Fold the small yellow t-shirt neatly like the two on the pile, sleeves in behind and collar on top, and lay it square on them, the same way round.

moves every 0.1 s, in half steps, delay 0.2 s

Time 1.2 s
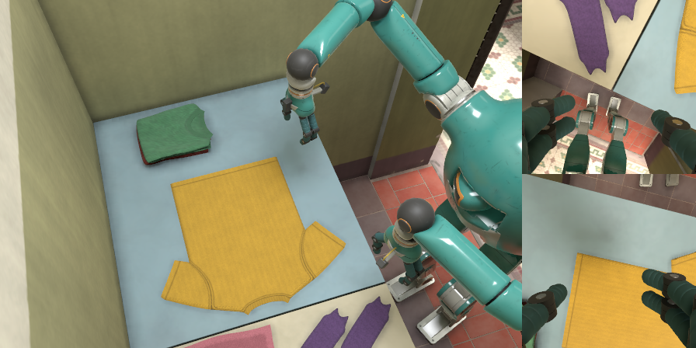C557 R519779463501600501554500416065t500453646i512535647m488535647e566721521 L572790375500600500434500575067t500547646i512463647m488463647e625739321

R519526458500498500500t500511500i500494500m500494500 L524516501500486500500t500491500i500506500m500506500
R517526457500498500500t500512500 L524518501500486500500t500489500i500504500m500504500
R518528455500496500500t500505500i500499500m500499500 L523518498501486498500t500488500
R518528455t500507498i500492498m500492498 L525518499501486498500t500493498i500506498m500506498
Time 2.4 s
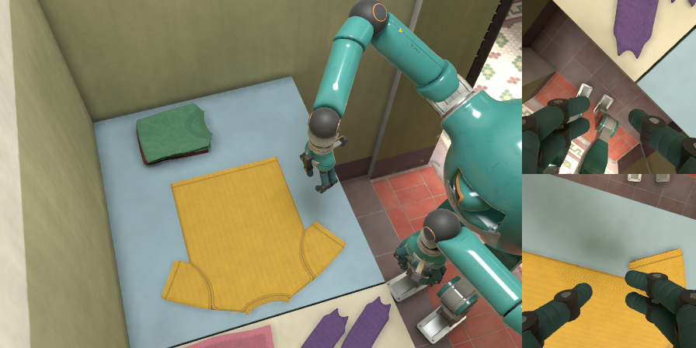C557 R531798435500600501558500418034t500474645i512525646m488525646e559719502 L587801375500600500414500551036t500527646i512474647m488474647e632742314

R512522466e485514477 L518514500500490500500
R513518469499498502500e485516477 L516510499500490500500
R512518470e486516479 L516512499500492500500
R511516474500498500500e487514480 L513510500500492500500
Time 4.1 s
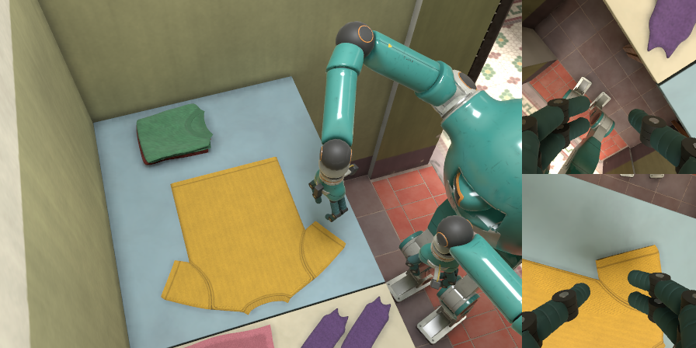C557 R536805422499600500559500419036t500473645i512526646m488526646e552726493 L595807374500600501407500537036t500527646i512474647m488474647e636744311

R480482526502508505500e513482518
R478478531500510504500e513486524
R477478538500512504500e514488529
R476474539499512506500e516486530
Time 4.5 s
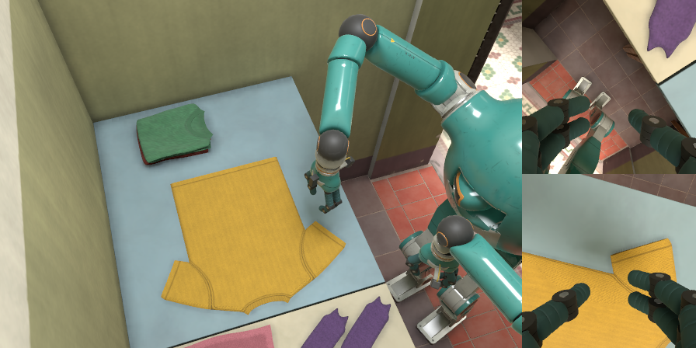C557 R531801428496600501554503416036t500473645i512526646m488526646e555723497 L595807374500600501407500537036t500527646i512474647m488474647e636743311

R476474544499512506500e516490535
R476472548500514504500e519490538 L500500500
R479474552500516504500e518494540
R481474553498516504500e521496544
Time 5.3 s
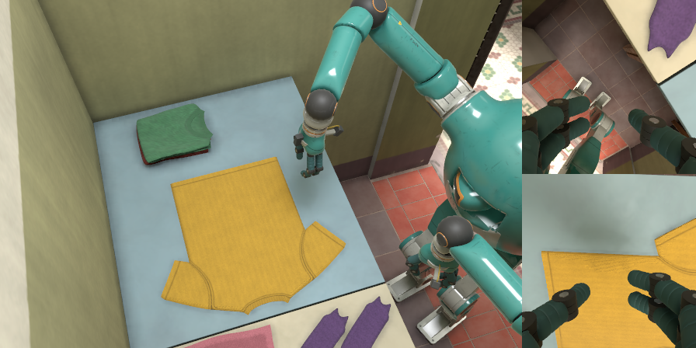C557 R522790450490599499533503406036t500473645i512526646m488526646e563721516 L595807374500600501407500537036t500527646i512474647m488474647e636743311

R496494549493514496500e515520546
R500500545492514494500e513526546
R503504539491514491500e509532545
R504510533491512491500e506534538
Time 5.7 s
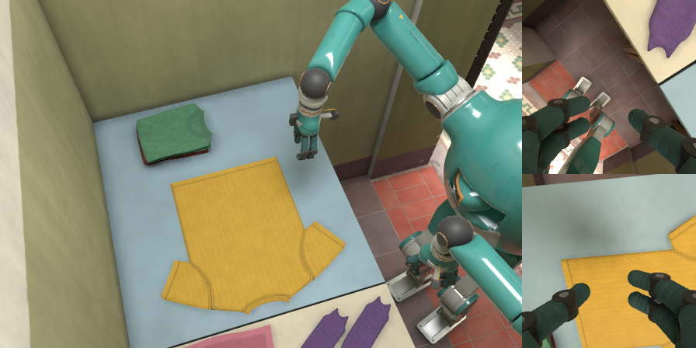C557 R521788460492600494522496403036t500473645i512526646m488526646e566726527 L595807374500600501407500537036t500527646i512474647m488474647e636744311

R502518523488508492500e501540534
R501520516488506492500e497542528
R500524509490506493500e494542521
R498526499490504493500e488544516
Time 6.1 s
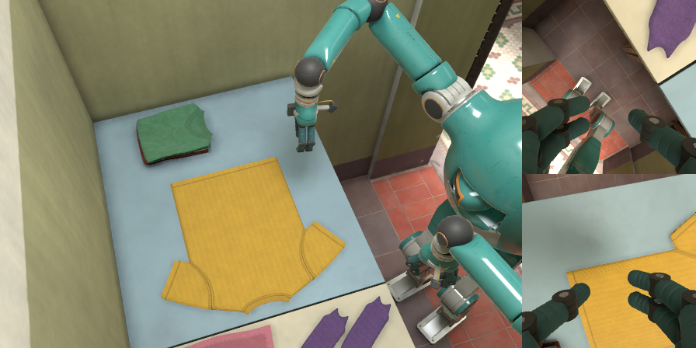C557 R521792466498599486514486402036t500473645i512526646m488526646e567735534 L595807374500600501407500537036t500527646i512474647m488474647e636744311

R498528490492500494500e481546511
R499532484492498494500e479546503
R504532473493496492500e475546497
R506530465495494493500e470540488
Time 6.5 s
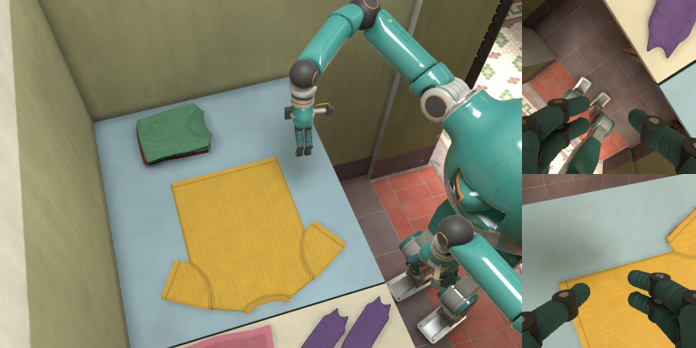C557 R521798464503598479512479403036t500473645i512526646m488526646e563744537 L595807374500600501407500537036t500527646i512474647m488474647e636744311

R510528458495490493500e469538482
R511524454496488496500e469534478
R513522451497488496500e466530470
R516518445499486497500e466522465
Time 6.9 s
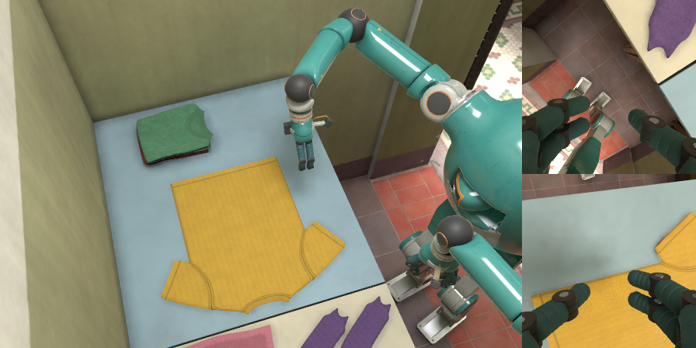C557 R523804455509597476517474405036t500473645i512526646m488526646e556753533 L595807374500600501407500537036t500527646i512474647m488474647e636743311

R517516444501484498500e466516461
R518512446503484499500e465508458
R519510449504484502500e468502457
R520508450505484503500e470496456
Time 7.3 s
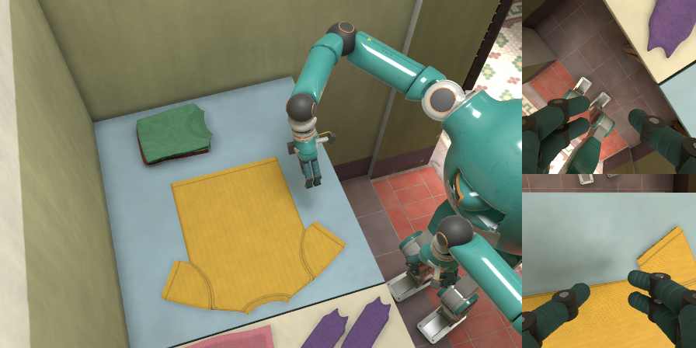C557 R527808444514596478528475407036t500473645i512526646m488526646e549757525 L595806374500600500407500537036t500527646i512474647m488474647e636743311

R519504452505484503500e472496453
R518498455506484505500e477490457
R518500460506484505500e479486456
R518500464508484506500e482482455
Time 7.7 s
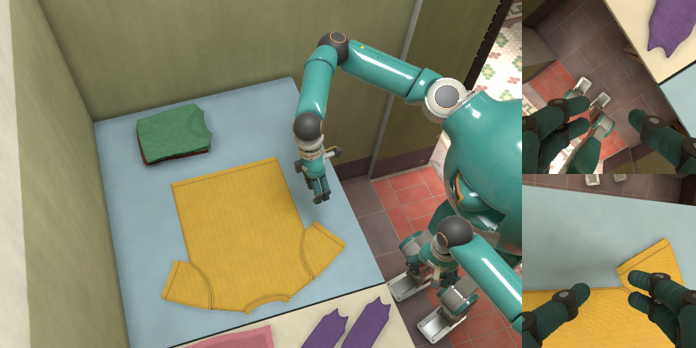C557 R531809433514598484539479410036t500473645i512526646m488526646e543756514 L595807374500600501407500537036t500527646i512474647m488474647e636744311

R515498470507486508500e485478457
R511496472507488508500e488476465
R512496477507488508500e489482463
R510496480507490508500e492480467
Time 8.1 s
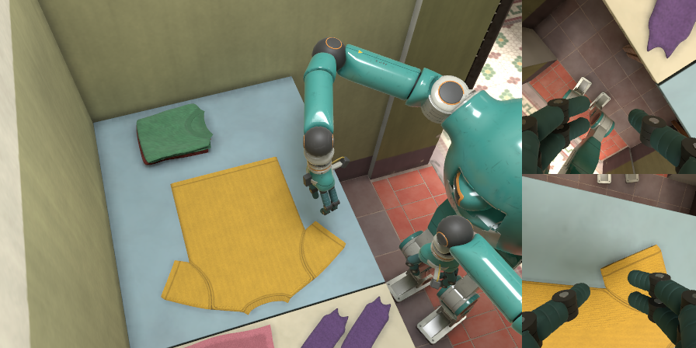C557 R535809426510599491550487414036t500473645i512526646m488526646e540751505 L595807374500600501407500537036t500527646i512474647m488474647e636744311

R509496482507492508500e496478471 Le500496500
R505494485505492507500e498478477
R504496488505492507500e498484481
R503494490505494507500e499484484
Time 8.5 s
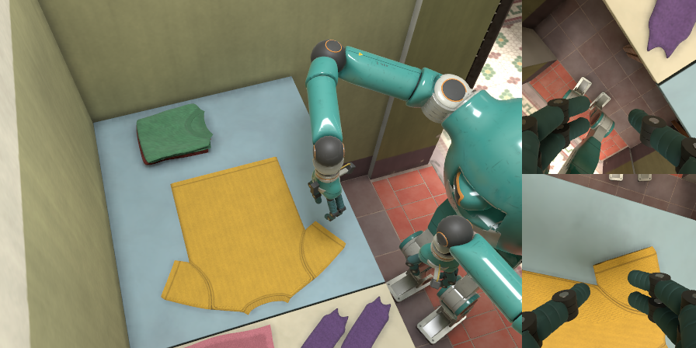C557 R536808423505600496557494418036t500473645i512526646m488526646e538747499 L595807374500600501407500537036t500527646i512474647m488474647e636743311

R504496493504496504500e500486487
R503498495503498504500e501488489
R502498496503498504500
hold
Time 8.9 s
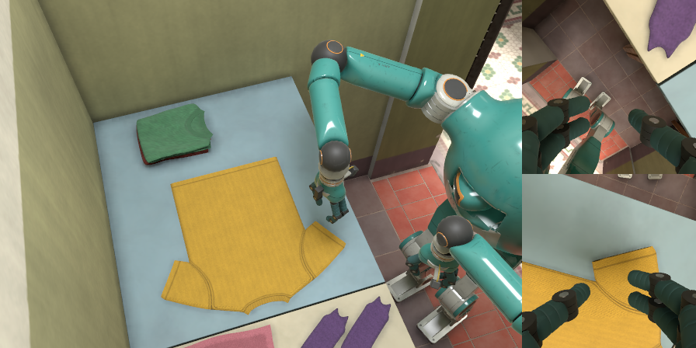C557 R537807421501600499560499420036t500473645i512526646m488526646e538744495 L595807374500600501407500537036t500527646i512474647m488474647e636743311

hold
hold
B501499498
B506495489
B514488474
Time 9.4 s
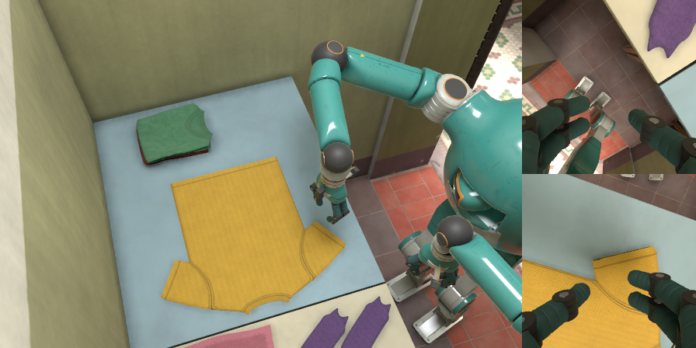C557 R537807421500600500560500420036t500473645i512526646m488526646e538743495 L595807374500600501407500538036t500527646i512474647m488474647e636743311

L495502502498500499500 B524479457
B531472444
B535468436
B535467434
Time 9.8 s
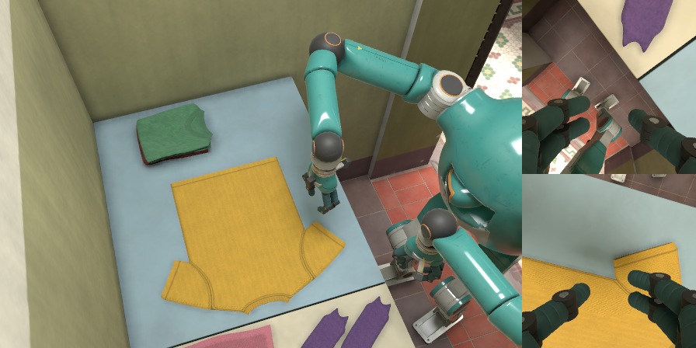C557 R527806434500600500552501415036t500473645i512526646m488526646e534743511 L580807383500600500411500546036t500527646i512474647m488474647e609743318

L502498501 B533469437
B529474445
B523480458
B514488474
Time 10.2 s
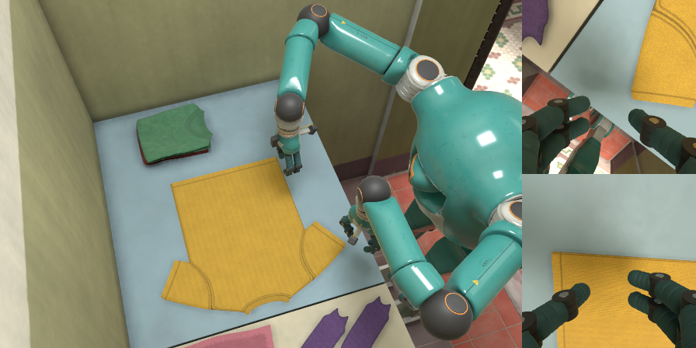C557 R508807466500600500535500406036t500473645i512526646m488526646e531743539 L550807405500600500422501562036t500527646i512474647m488474647e567743335

hold
hold
hold
hold
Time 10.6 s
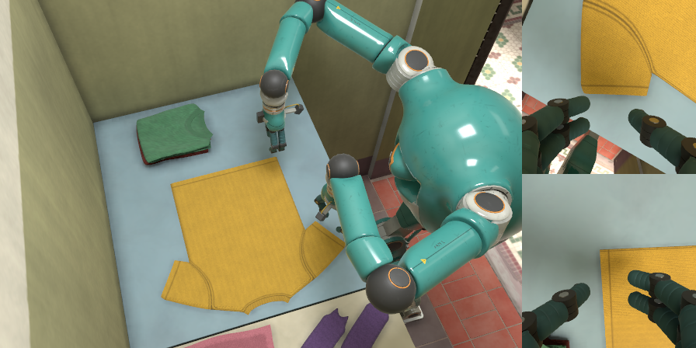C557 R503807478500600500528500404036t500473645i512526646m488526646e531743546 L541807414501600499426501567036t500527646i512474647m488474647e558743340

hold
hold
hold
R501508498 L501508498
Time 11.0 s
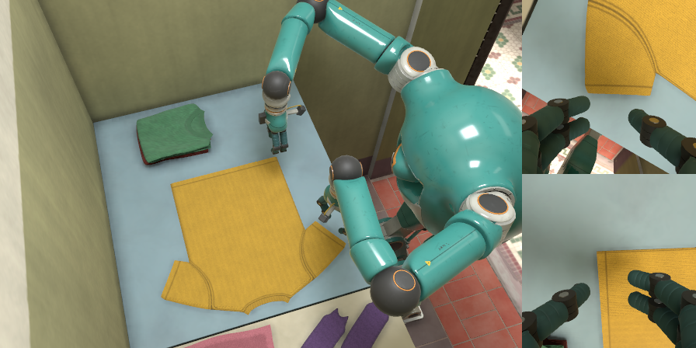C557 R503807477500600500529500404036t500473645i512526646m488526646e531743546 L542807413500600500426500567036t500527646i512474647m488474647e558743340

R499520497 L500520500
R499530497 L498530499
R497534496 L499534497
R498538495500498500500 L502538496
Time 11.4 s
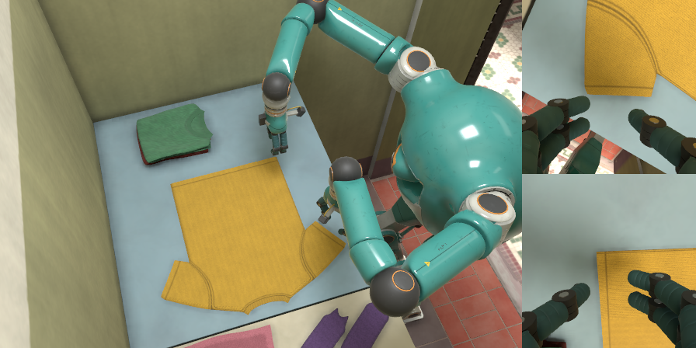C557 R504810476500600500529500404036t500473645i512526646m488526646e530745545 L542810413500600500426500567036t500527646i512474647m488474647e558745340

R498540495 L502542496500498500500
R498540495 L499540497
R497538496 L499538497
R499530497 L499530497
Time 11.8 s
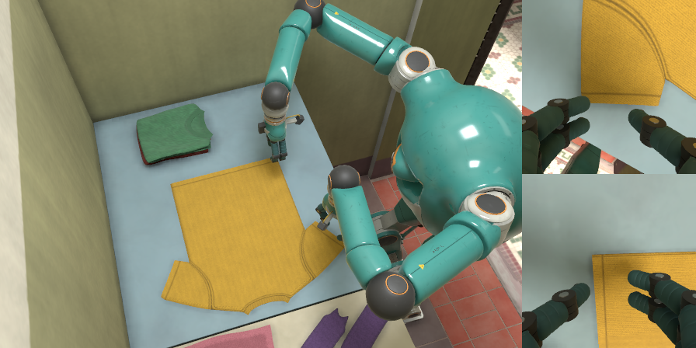C557 R503818476500600500529500404036t500473645i512526646m488526646e528749544 L542818412500600500425500567036t500527646i512474647m488474647e557750339

R499522497 L501522498
R499512497 L501512498
hold
L500500500
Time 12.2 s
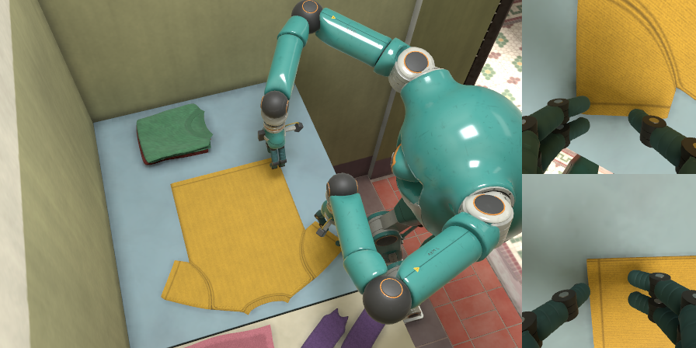C557 R503824475500600500529500404036t500473645i512526646m488526646e527751543 L542824412500600500425500567036t500527646i512474647m488474647e556753339

hold
R502500501
R504506500 L499504502
R505510498 L498510504
R508516497 L500516504
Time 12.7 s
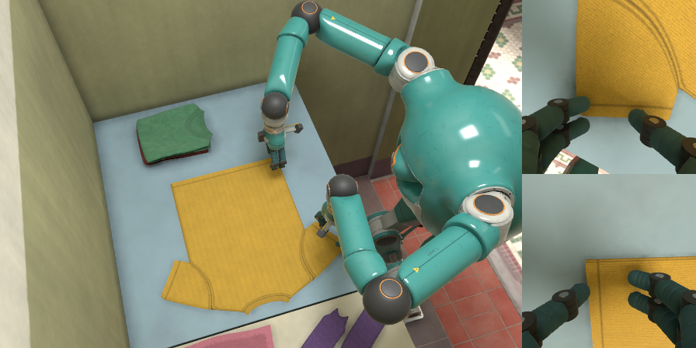C557 R503825475500600500529500404036t500473645i512526646m488526646e527751543 L542824412500600500425500567036t500527646i512474647m488474647e556754339

R510518498 L500518504
R510516498 L500516504
R507512499 L500512504
Le497494505
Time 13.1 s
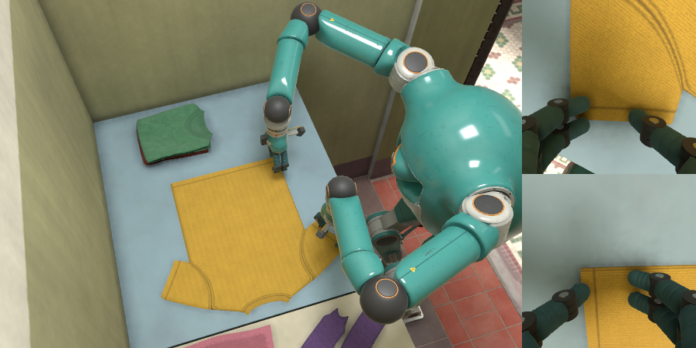C557 R505828474500600500529500404036t500473645i512526646m488526646e527753543 L542828413500600500425500567036t500527646i512474647m488474647e555756340

L500502500
R500500500
hold
hold
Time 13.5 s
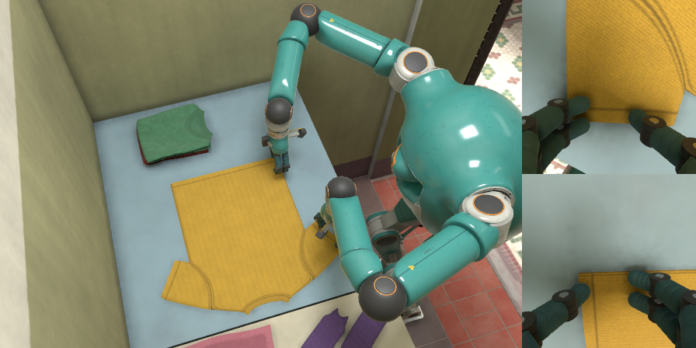C557 R506829474500600500529500404036t500473645i512526646m488526646e527753543 L542829413500600500425500567036t500527646i512474647m488474647e555755341

R500502500 L500502500
R500504500 L500504500
R500506500 L500506500
R500506500 L500506500
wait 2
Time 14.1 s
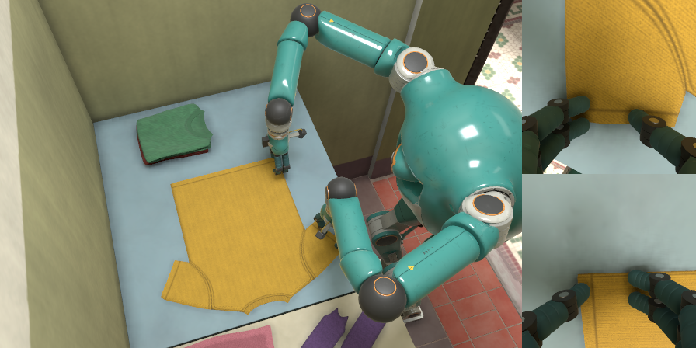C557 R506830474500600500529500404036t500473645i512526646m488526646e527754543 L542830413500600500425500567036t500527646i512474647m488474647e555756341

hold
R500502500
R500504500
hold
hold
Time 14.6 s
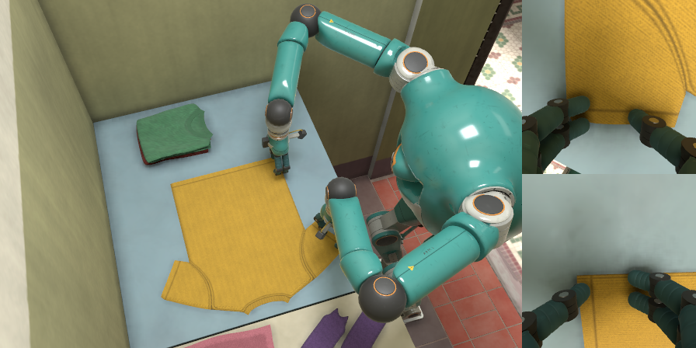C557 R506831474500600500529500404036t500473645i512526646m488526646e527754543 L542830413500600500425500567036t500527646i512474647m488474646e555756341

hold
R498502499
hold
R500502500
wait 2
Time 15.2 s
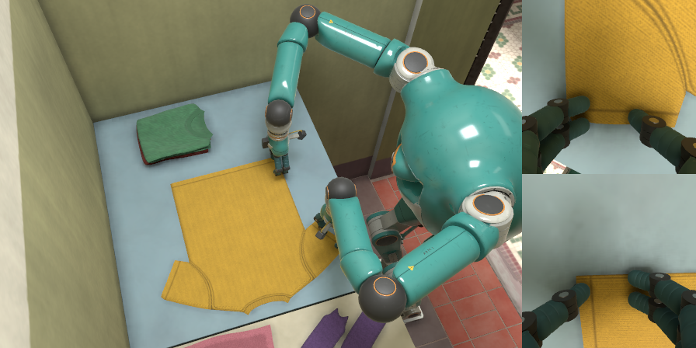C557 R506831474500600500529500404036t500473645i512526646m488526646e527754543 L542830413500600500425500567036t500527646i512474647m488474646e555756341

Lt500500499
hold
R500502500
hold
R500502500
Lt500500501
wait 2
R500504500
R500506500
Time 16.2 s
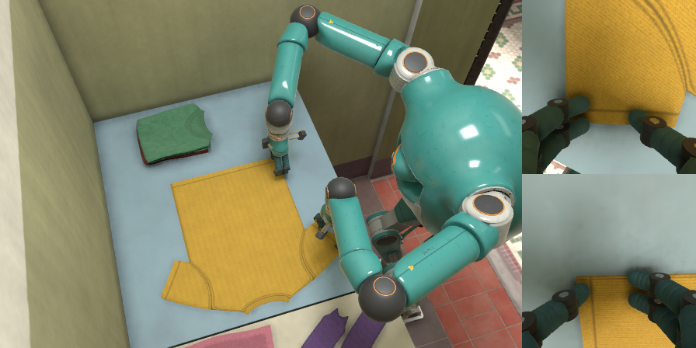C557 R506831474500600500529500404036t500473645i512526646m488526646e526755543 L542830413500600500425500567036t500527645i512474647m488474646e555756341

hold
hold
R500504500
R500506500 Lt500501500m500500501
Rm500501501
R500506500
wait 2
Ri500501501
R500506500t500505500i500496500m500496500 Lt500495500i500505500m500506500
R499506497
R500506496500500500500t500505500i500495500m500496500 Lt500495500i500505500
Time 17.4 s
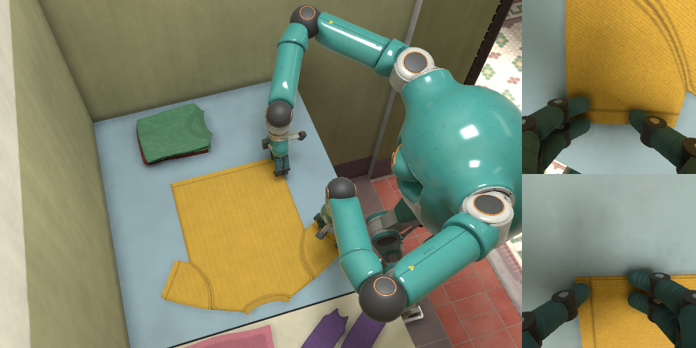C557 R506832474500600500529500404036t500473645i512526646m488525646e526755543 L542830413500600500425500567036t500527645i512474646m488474647e555756341

R503506495t500505500i500496500m500496500 Lt500495500i500505500m500506500
R503506495t500505500i500496500m500496500 Lt500495500i500505500m500505500
R503506495i500496500m500496500e497498496 Lt500495500i500505500m500505500
R503504495t500504500i500496500e498492495 Lt500495500i500505500m500505500
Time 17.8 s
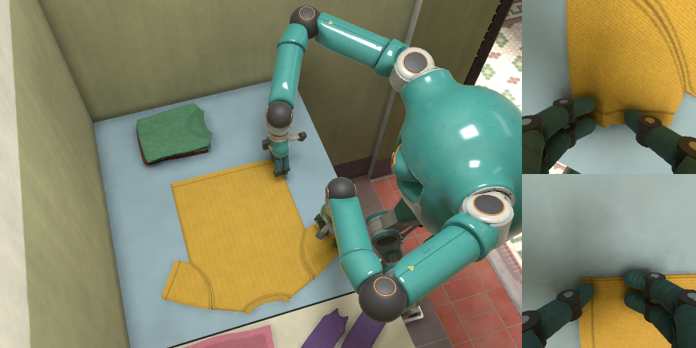C557 R506832473499600500529500404025t500479645i512520646m488521646e526755542 L542830413500600500425500567024t500522645i512480646m488481647e555756341

R503504495t500504500i500496500m500496500e498496495 Lt500495500i500505500m500505500
Rt500504500i500496500 Lt500495500i500505500m500505500
R502504496t500504500i500496500m500497500 Lt500495500i500505500m500505500
R501504494t500504500i500496500m500497500 Lt500495500i500505500m500505500
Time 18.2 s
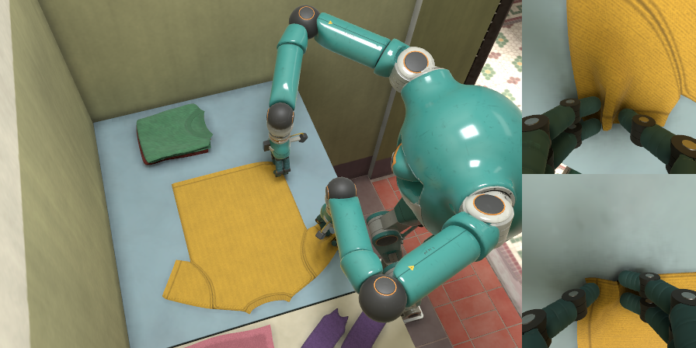C557 R506832472500600500529500404016t500483645i512516646m488517646e526754541 L542830413500600500425500567013t500516646i512486646m488487646e555755341

R501504494t500504501i500496501m500497501 Lt500495500i500505500m500505500
Rt500504501i500496501m500497501 Lt500495500i500505500m500505500
R502504496t500504500i500496500m500496500 Lt500494500i500505500m500505500
Rt500505500i500494500m500495500 Lt500494500i500505500m500505500
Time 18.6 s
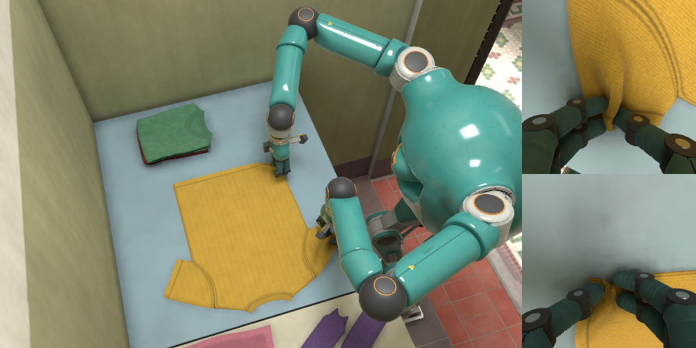C557 R507832471500600500529501404008t500488645i512512647m488513646e525754540 L542830413500600500425500567003t500511646i512491647m488492646e555755341

Rt500505500i500494500m500495500 Lt500499500i500506500m500506500
Rt500505500i500494500m500495500 Lt500500499i500507499m500506499
Rt500505500i500494500m500495500 Lt500492496i500506497m500506497
Rt500501499i500494499m500494499 Lt500481491i500512493m500512493
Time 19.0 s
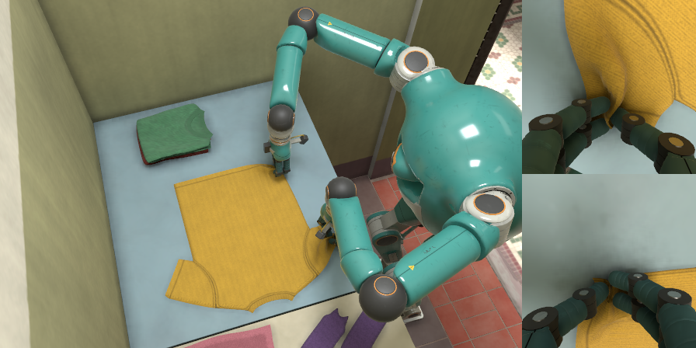C557 R507832471500600500529500404000t500492646i512507647m488510647e525754540 L542829413500600500425500567000t500510647i512494648m488495648e555755341

Rm500493499 Lt500472485i500518489m500518489
Rt500505498i500495498m500496498 Lt500471483i500520488m500521488
Rt500516493i500488494m500489495
Rt500525487i500482490m500482491 Lm500520489
Rt500527484i500479488m500478489
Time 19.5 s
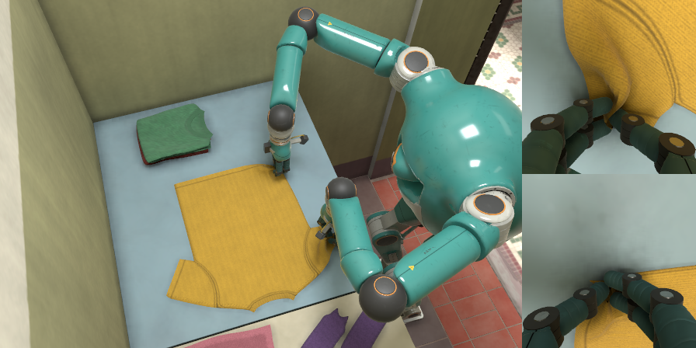C557 R507832471500600500530500404000t500493646i512502647m488508647e525754540 L542830413500600500425500567000t500508646i512495647m488496646e555755341

Ri500482489
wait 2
R499498502502500496500 L498492499501504498500
R499490502501500494500 L496476498504510497500
R496484500501500494500 L495466497504514497500
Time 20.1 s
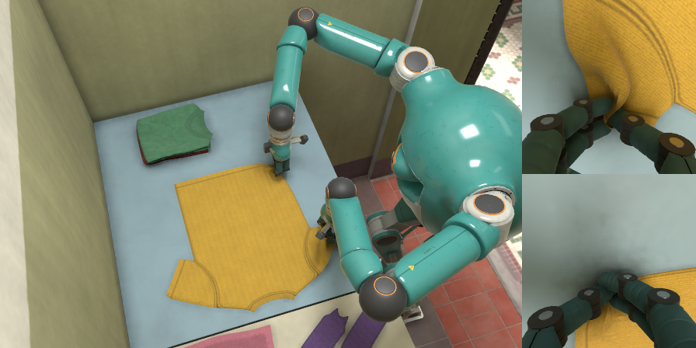C557 R507832471500600500530500404000t500496645i512498645m488508647e525754540 L542829413500600500426500567000t500508646i512495647m488496646e555755341

R496482500504500493500 L493466496504514497500
R496484498504500493500 L487468496504514496500
R493486496502500492500 L482470496504514496500
R490486497502500492500 L482470496503514495500
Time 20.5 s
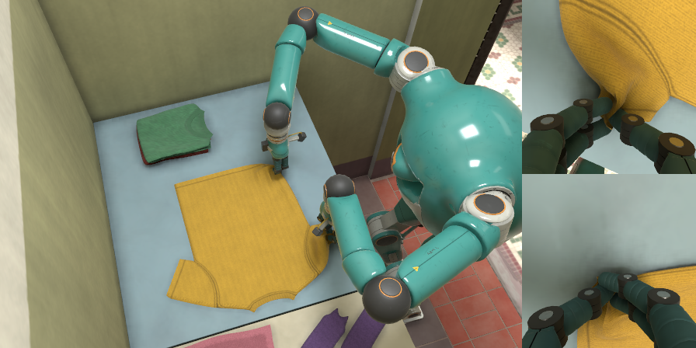C557 R506828471505600502530500405000t500496645i512498645m488508647e525753539 L540823413502600503433500574000t500508646i512495647m488496646e557752339

R490486497504500493500 L479470494503514495500
R491488496503500495500 L475472492504514497500
R491488496501500494500 L473474491504514497500
R490488497502500492500 L471476490503514495500
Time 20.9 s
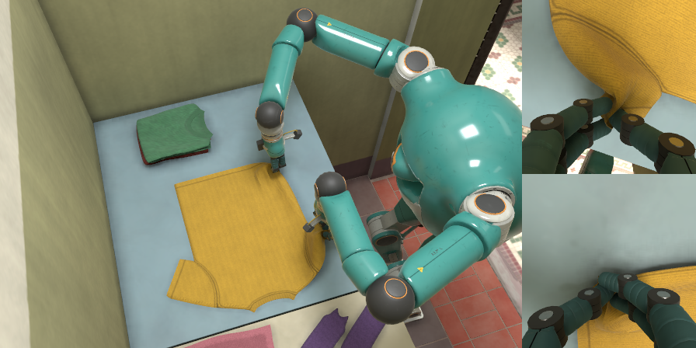C557 R504825470510599503530500405000t500496645i512498645m488508647e523752536 L536816412507600505441500581000t500508646i512495647m488496646e558750338

R486490497504500493500 L469478491503514495500
R487492496504500493500 L467480490502514496500
R487490496504500493500 L463482489502514496500
R485490495501500494500 L461484488503514495500
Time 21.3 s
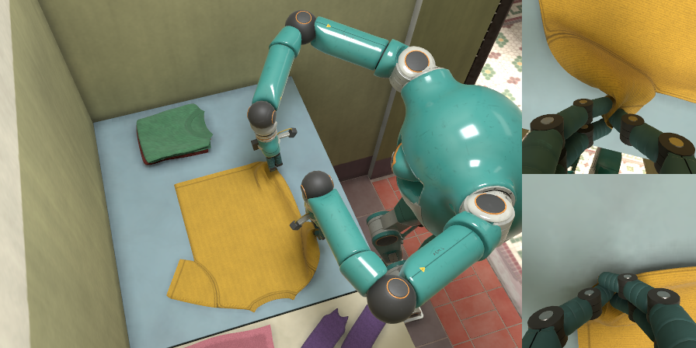C557 R502823469516599505530500405000t500496645i512498645m488508647e522752533 L530811410511599506450500587000t500508646i512495647m488496646e557749339

R483492494501500494500 L461486488503514495500
R484494496504500493500 L461488488502514496500i500521489
R483494494504500493500 L459490489502514496500
R483496494501500494500 L457492488502514496500
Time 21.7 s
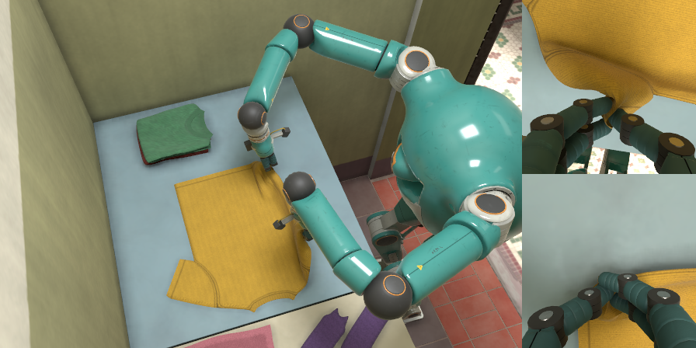C557 R499821468521598506530500404000t500496645i512498645m488508647e521753529 L522807407515599507459500591000t500508646i512495647m488496646e555750341

R483498494501500494500 L457494488502516496500
R482498496504500493500 L457496488502516496500
R483498494504500493500 L457500488502514496500
R483500494503500495500 L458502486500514496500
